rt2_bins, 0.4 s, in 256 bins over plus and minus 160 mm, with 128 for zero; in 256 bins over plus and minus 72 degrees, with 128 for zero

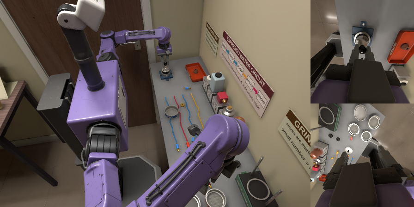R 399 -381 322, 0 0 -100, -77 -64 0, 94. L 380 489 108, 0 0 -100, 100 -7 0, 22. Base. Camera 259 -596 888, 1 68 -73, 99 -11 -9

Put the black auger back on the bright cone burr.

0 128 128 128 128 128 128 0 128 128 120 128 128 128 212 128 128 128
